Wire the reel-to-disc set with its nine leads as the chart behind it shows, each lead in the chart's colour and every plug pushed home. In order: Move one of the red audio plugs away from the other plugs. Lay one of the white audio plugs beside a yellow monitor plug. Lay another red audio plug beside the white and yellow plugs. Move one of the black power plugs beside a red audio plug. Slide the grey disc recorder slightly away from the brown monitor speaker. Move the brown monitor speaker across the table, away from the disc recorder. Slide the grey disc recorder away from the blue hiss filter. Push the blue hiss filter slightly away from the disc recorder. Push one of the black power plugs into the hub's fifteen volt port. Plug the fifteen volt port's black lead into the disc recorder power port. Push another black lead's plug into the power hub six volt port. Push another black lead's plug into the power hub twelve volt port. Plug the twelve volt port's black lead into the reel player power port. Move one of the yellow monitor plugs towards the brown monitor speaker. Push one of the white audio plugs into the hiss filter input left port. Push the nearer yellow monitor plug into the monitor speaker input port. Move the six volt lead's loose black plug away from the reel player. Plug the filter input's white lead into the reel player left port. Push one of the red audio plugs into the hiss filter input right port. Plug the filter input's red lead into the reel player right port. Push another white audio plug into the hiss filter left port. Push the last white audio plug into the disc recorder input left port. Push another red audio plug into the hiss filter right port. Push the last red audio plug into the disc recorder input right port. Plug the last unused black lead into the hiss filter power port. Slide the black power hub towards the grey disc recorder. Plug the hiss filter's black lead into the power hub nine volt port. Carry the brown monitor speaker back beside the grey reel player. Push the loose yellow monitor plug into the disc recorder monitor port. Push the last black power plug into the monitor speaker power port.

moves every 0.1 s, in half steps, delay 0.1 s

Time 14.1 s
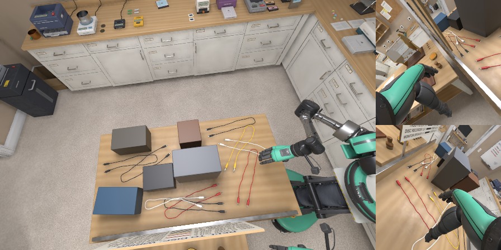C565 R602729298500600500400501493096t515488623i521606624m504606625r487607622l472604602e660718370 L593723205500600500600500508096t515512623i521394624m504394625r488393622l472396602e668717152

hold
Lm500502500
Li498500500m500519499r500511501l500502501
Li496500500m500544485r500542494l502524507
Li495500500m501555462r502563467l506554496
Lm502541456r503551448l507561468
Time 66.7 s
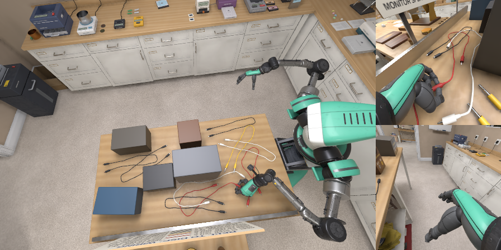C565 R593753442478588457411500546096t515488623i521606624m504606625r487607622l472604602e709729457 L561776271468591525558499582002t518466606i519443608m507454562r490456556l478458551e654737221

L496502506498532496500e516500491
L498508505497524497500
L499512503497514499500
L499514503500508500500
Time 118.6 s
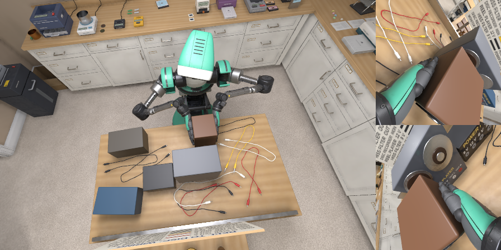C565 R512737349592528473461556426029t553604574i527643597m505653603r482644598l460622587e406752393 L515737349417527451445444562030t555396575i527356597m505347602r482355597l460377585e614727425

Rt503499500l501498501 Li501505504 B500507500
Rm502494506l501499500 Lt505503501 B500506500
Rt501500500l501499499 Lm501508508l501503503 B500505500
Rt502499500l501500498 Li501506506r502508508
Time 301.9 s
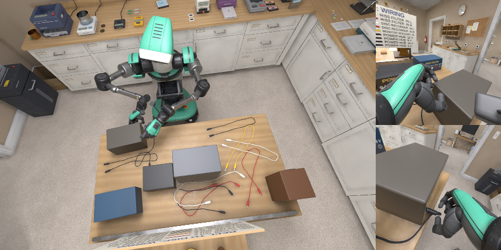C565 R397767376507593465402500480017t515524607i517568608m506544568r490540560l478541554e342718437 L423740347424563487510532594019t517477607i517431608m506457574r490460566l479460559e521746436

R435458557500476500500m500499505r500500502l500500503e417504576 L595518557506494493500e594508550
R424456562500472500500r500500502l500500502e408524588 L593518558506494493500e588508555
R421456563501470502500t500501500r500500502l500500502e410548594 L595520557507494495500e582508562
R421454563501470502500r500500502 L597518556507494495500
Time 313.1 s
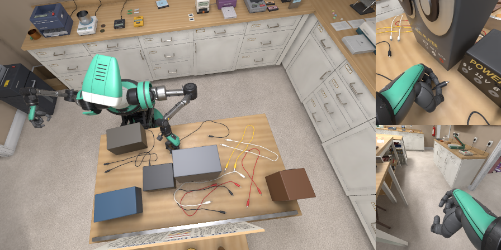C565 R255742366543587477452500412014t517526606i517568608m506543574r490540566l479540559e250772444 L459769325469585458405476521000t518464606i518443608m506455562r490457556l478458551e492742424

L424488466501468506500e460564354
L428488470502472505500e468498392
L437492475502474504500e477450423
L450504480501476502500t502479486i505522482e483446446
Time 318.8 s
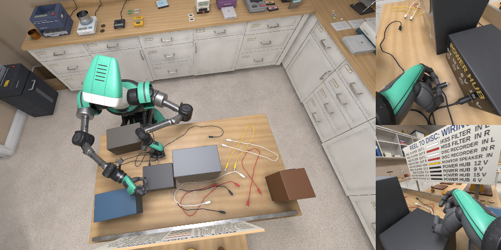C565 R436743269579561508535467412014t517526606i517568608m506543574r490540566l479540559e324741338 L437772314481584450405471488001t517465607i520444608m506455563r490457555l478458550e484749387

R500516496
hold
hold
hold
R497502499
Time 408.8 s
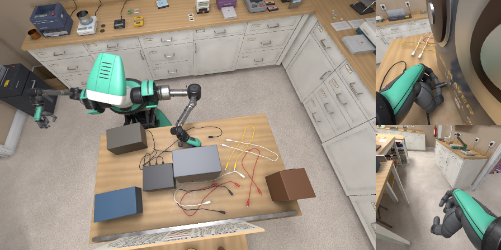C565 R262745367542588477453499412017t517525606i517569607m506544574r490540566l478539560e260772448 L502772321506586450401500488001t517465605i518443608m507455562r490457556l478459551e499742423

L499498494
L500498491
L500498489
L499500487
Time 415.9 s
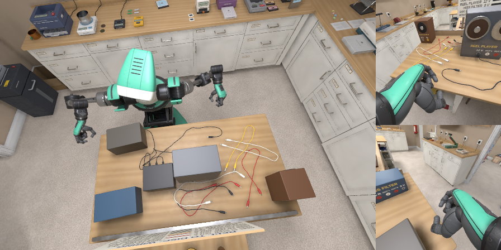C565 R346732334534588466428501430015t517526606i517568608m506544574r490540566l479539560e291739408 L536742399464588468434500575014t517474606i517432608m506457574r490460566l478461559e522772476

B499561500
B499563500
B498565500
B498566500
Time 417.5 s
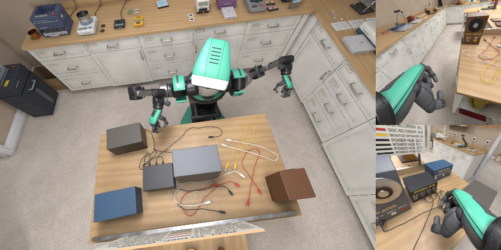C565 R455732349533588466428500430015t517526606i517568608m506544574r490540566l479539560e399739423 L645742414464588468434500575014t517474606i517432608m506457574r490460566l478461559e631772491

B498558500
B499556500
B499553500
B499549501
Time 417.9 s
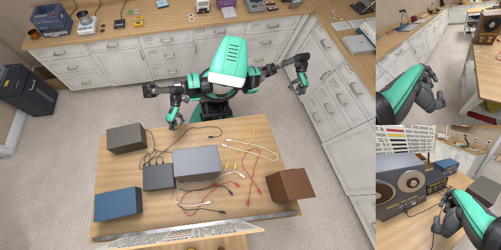C565 R482732353533588466428500430015t517526606i517568608m506544574r490540566l479539560e429739427 L672742418464588468434500575014t517474606i517432608m506457574r490460566l478461559e661772495

B499546500
B499543500
B499540500
B499537500
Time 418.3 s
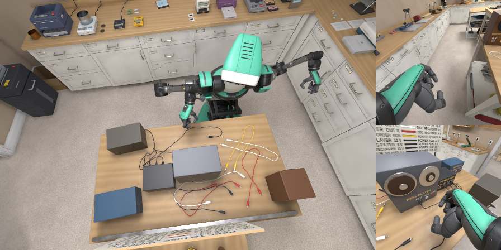C565 R500732355533588466428500430015t517526606i517568608m506544574r490540566l479539560e447739429 L691742421464588468434500575014t517474606i517432608m506457574r490460566l478461559e679772498

B499533500
B499528500
B500524500
B500520500
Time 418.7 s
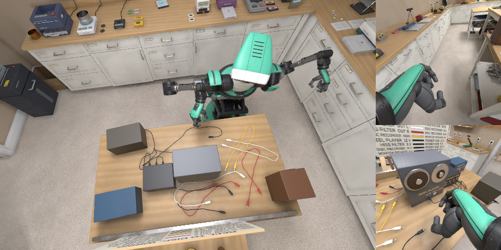C565 R513732357533588466428500430015t517526606i517568608m506544574r490540566l479539560e457739431 L703743422464587468434500575014t517474606i517432608m506457574r490460566l478461559e688772499

B499516500
B499512500
B500508500
hold
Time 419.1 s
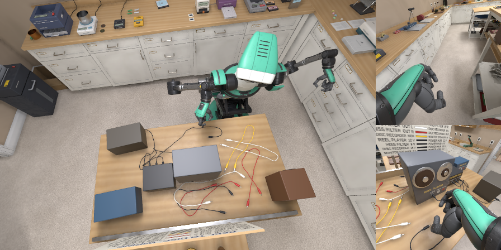C565 R520732358533588466428500430015t517526606i517568608m506544574r490540566l479539560e465739432 L710742423464587468434500575014t517474606i517432608m506457574r490460566l478461559e696772500

hold
hold
hold
hold
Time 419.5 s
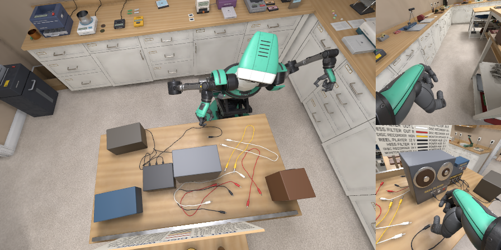C565 R520732358534588466428501430015t517526606i517568608m506544574r490540566l479539560e465739432 L710742423464588468434500575014t517474606i517432608m506457574r490460566l478461559e696772500

hold
hold
hold
R511504491500506500500
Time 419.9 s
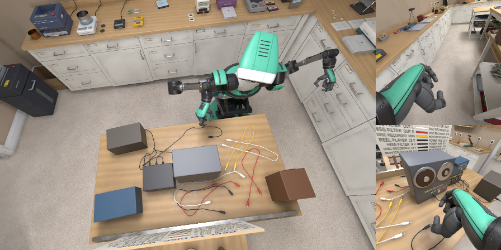C565 R520732358534588466428500430015t517526606i517568608m506544574r490540566l479539560e465739432 L710742423464588468434500575014t517474606i517432608m506457574r490460566l478461559e696772500

R527510477500512500500
R548520459500520500500
R563528444502526499500
R572532436502530499500
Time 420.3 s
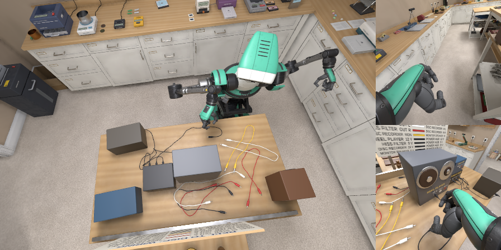C565 R527735352530588463421501438015t517526606i517568608m506544574r490540566l479539560e467737422 L710742423464588468434500575014t517474606i517432608m506457574r490460566l478461559e696772500

R576534434500532500500e559462391 Le500500500
R574536435500534500500e564442413 Le500498500
R568538435500534500500e568440426
R561548434500532500500e571456432
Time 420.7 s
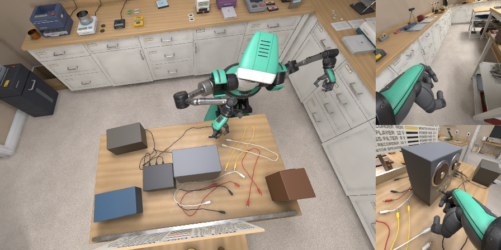C565 R543743336519588457408501461015t517526606i517568608m506544574r490540566l479539560e482726396 L710742423464588468434500575014t517474606i517432608m506457574r490460566l478461559e696772500

R555556432503530501500e576470434
R552562434504530500500e581472441
R552562434504530498500e585466450
R550564434504528498500e591462458
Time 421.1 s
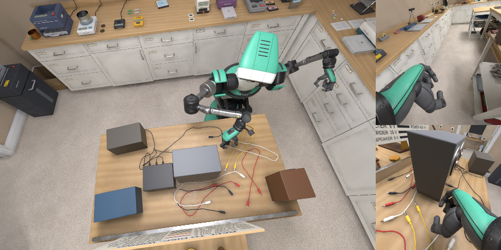C565 R553755324510589456402501480015t517526606i517568608m506544574r490540566l479539560e495722385 L710742423464588468434500575014t517474606i517432608m506457574r490460566l478461559e696771500

R547562433504528498500e597468462
R541560438504526498500e589494463
R533556446502520499500e574518465
R521546463502512499500e548522475
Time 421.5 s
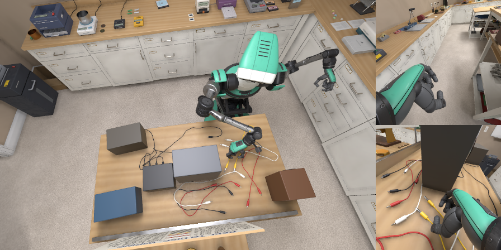C565 R562767311501590457400501500015t517526606i517568608m506544574r490540566l479539560e514716377 L710742423464588468434500575014t517474606i517432608m506457574r490460566l478461559e696772500

R509528476501506497500
R502512490
hold
hold
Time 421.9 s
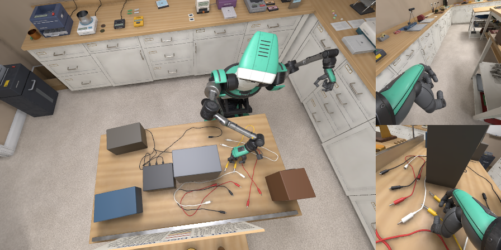C565 R564773306500591458400502504015t517526606i517568608m506544574r490540566l479539560e521720373 L710742423464588468434500575014t517474606i517432608m506457574r490460566l478461559e696772500

hold
R498506496
R496512491502500499500
R494522487504502500500
R495526485504502500500
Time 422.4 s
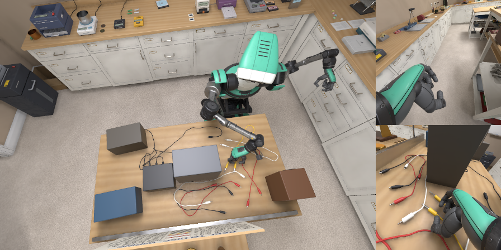C565 R563774305500591458400502504015t517526606i517568608m506544574r490540566l479539560e522721373 L710742423464588468434500575014t517474606i517432608m506457574r490460566l478461559e696772500

R498528486504500500500
R498524490
R498518495
R499510498
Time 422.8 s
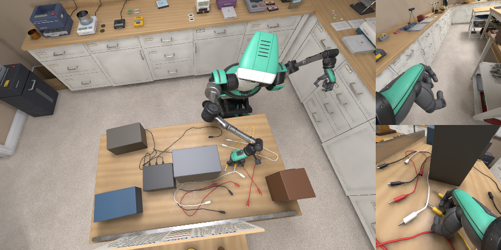C565 R563780303500592461400501505015t517526606i517568608m506544574r490540566l479539560e523724372 L710742423464588468434500575014t517474606i517432608m506457574r490460566l478461559e696772500

R500504500
hold
hold
R500500500t500505500i500495500
R500498500
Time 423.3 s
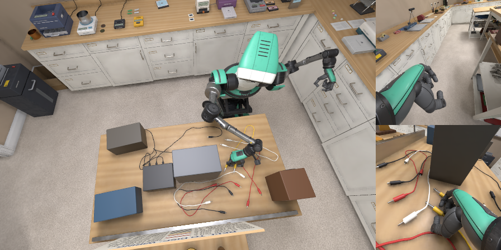C565 R562781302499592461400501505014t517526606i517567607m506544574r490540566l479539560e523724372 L710742423464588468434500575014t517474606i517432608m506457574r490460566l478461559e696772500

hold
Ri500495500
R500498500t500501500
Rt500502500i500495500
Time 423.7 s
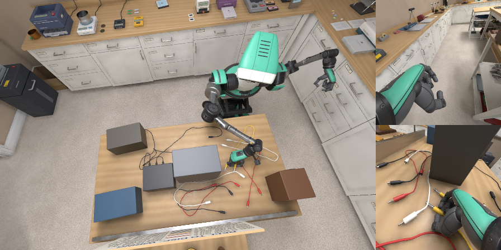C565 R562781302500592461400501505007t517531606i518562608m506544574r490540566l479539560e523724372 L710742423464588468434500575014t517474606i517432608m506457574r490460566l478461559e696772500

Rt501503500i501495500
Ri500498500
R502498505t501505497i501495497m500500499r500500499l500500499
R505496511t501511494i502490493m500500497r500500497l500500497
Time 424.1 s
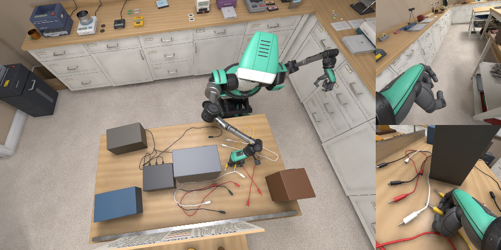C565 R562780302500592461400501505003t518533607i518558608m506544574r490540566l479539560e523724372 L710742423464588468434500575014t517474606i517432608m506457574r490460566l478461559e696772500

R508488518500498500500t501515491i503485490
R512480523500492500500m500500497r500500497l501500497
R520468526497482499500t502515492i503485491m500500497r500500497l501501497e485474511
R526462526497472499500m500500497
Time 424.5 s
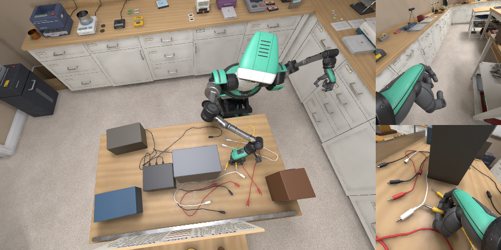C565 R564778306501592461400502502000t518535605i520557607m506544571r490540563l479539557e522723372 L710742423464588468434500575014t517474606i517432608m506457574r490460566l478461559e696772500

R535462526498466501500m500500497r500500497l500500498
R544472526498464501500i503484490m500500497r500501497l500500498
R549482527500464500500
R551490526500462500500m500500497r500501498l500501498
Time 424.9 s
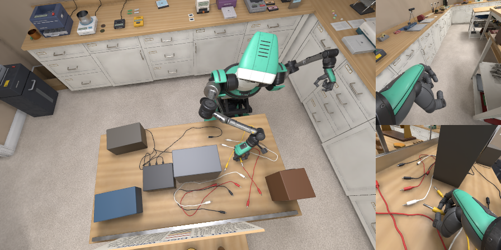C565 R572771311510591460402501480000t517536605i519557607m507544567r490540559l479540554e519718375 L710742423464588468434500575014t517474606i517432608m506457574r490460566l478461559e696772500

R552494525500462500500e496488506
R552494525500462500500m500500497r500501498
R553494527500462500500
R552494525500462500500m500501499r499501499l500501499
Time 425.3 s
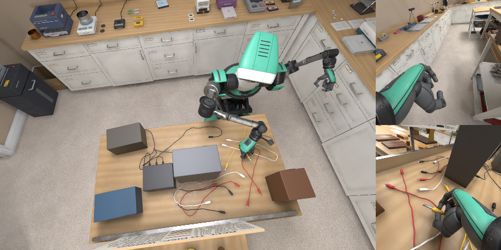C565 R583770317520591465411501454000t518536606i519557608m507544564r490541557l479541552e518716376 L710742423464588468434500575014t517474606i517432608m506457574r490460566l478461559e696772500

R557498521500462500500
R564504518499464498500e514500496
R572514510499466498500e525504491
R578520503500466500500e534510487
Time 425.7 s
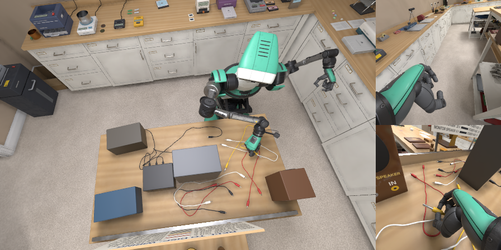C565 R596770321529591471427501432000t518536606i519557608m507545563r490542556l478541551e519716376 L710742423464588468434500575014t517474606i517432608m506457574r490460566l478461559e696772500

R581524501500466500500e540512487
R577528501500470500500e542514486
R562524497500476500500
R546520495502482499500
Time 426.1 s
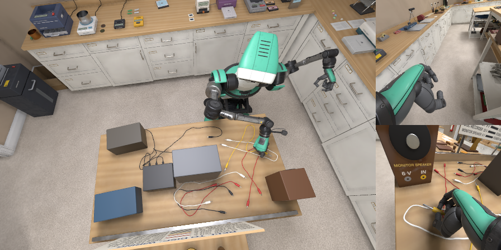C565 R612775322534592479445501417000t518536606i519557608m507545563r490542556l478541551e528718373 L710742423464588468434500575014t517474606i517432608m506457574r490460566l478461559e696772500

R531518495502490499500
R520516496500494500500
R512514497
R507510495500498500500
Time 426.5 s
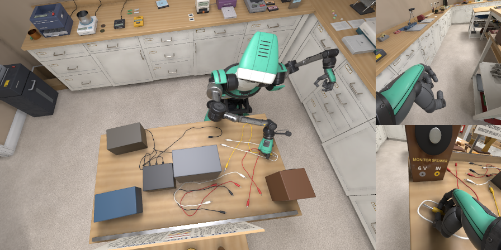C565 R620779322536592483453502412000t518536606i519557608m507545563r490542556l478541551e533721371 L710742423464588468434500575014t517474606i517432608m506457574r490460566l478461559e696772500

hold
R500500500
hold
hold
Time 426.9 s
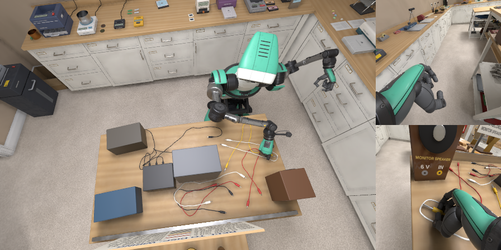C565 R621780321536592484454502411000t518536606i519557608m507545563r490542556l478541551e533722371 L710742423464588468434500575014t517474606i517432608m506457574r490460566l478461559e696772500

Rt502511494i502488492r500501500 L486492493500502500500
Rt501504499i501495498 L470482481500506500500
Rt500499500i500501500r500499500 L448468466500510500500e526462491
Rt500499500r500499500 L432458455501512502500e536448487
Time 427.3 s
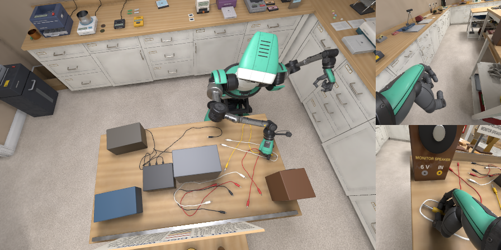C565 R621780321536592484454502411001t518535606i519557608m507545563r490543556l478541551e533722371 L706740420463588469436500577014t517474606i517432608m506457574r490460566l478461559e698770499

Rt500498500i500502500 L421452449499514503500e543438473
Rt500497500i500502500 L418452447499516503500e552444453
R500490500t500494500i499507499m500500502r500500501l500499501 L417458445499516503500e553446442
R498482501t500493500i499508499m500499505r500498503l501498503 L416468443499514503500e546448432
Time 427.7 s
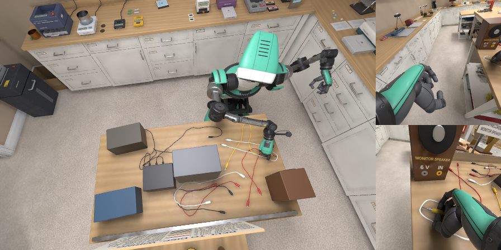C565 R621780321536592484454502411006t517532606i519560608m507545563r490542556l478541551e533722371 L689730410459587473444499583014t517474606i517432608m506457574r490460566l478461559e707758494

R484468503i499506500m500500506r500499506l501498505 L412478443497512503500
R464464507498502501500i499503500m500500506 L410488443497510503500
R435466511497504499500m500500506r500500503 L407492442497508503500
R412474514499506498500m500499505r500500502l500500502e416484524 L406494441497508503500
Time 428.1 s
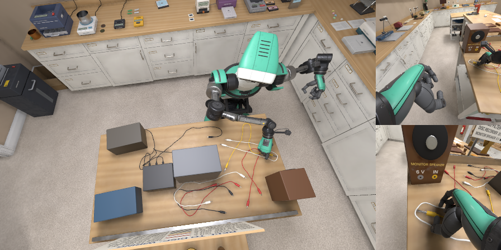C565 R616774322535592482453501412015t517526606i518567608m507544570r490540562l479539556e530719372 L671726397456586476451499587014t517474606i517432608m506457574r490460566l478461559e716747479

R398480516499506498500r500500502e404486531 L406494441497508503500
R394482518499506498500r500500502l500500502e402496536 L408494440499508503500
R392480519499506498500r500500502e401502543 L409492442497510503500
R390482518500506500500r500500502l500500502e402504551 L409494442497510503500
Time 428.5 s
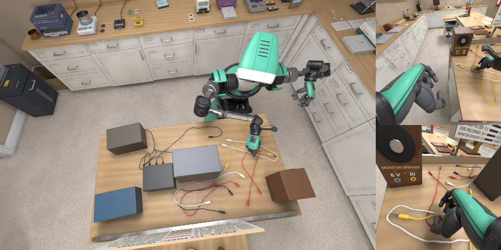C565 R595769325537591480449501414015t518526606i517568607m506543574r490540564l478539558e511717378 L651724384453586479456499590014t517474606i517432608m506457574r490460566l478461559e720737457

R390482518500506500500e409508557 L409492442497508503500
R391484520500506500500 L406494441497508503500e469460394
R391482520499506498500l501500500 L406492441497508503500
R391482520499506498500 L408492440497508503500
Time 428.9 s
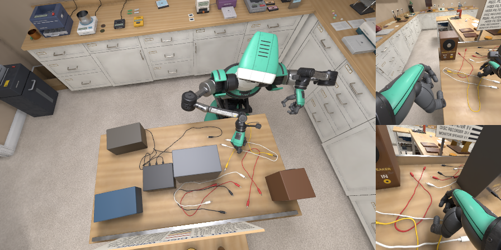C565 R570765329537590477445501416015t518526606i517568607m506543574r490540566l478539559e486721393 L629723370450584481463499593014t517474606i517432608m506457574r490460566l478461559e714726428

R392480519497506499500 L408492440498508505500
R392482519498508501500 L409494442500508504500
R392480519500508500500 L411502445499508503500
R390480518500506500500 L411512447499510503500e445486439
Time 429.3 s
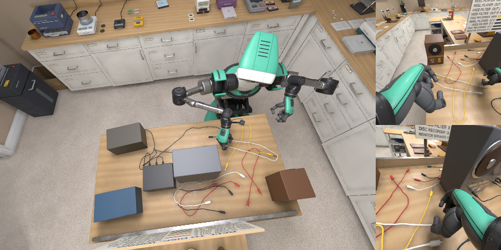C565 R550762333536590474442500419015t518526606i517568607m506543574r490540566l479539559e475728406 L612722359447583484468498595014t517474606i517432608m506457574r490460566l478461559e705722413

R392482519499506498500 L417532456499512503500
R392482519499506498500 L421550465498512501500
R393482521497506499500 L424566470497512499500
R392482519497506499500 L424572472499512498500
